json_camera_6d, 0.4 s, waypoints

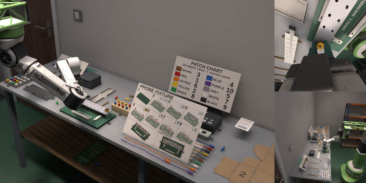R -392 27 1999, -3 87 49, -1 49 -87, 27. Base. Camera 1079, 3 -87 -49
{"arm": {"position": [-0.392, 0.027, 1.999], "rotation": [0.999, 0.033, 0.004, -0.012, 0.485, -0.874], "gripper": 0.027}, "base": [0.000, 0.000, 0.000]}

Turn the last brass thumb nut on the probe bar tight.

{"arm": {"position": [-0.391, 0.026, 2.000], "rotation": [0.786, 0.322, -0.527, -0.618, 0.375, -0.691], "gripper": 0.000}, "base": [0.000, 0.000, 0.000]}
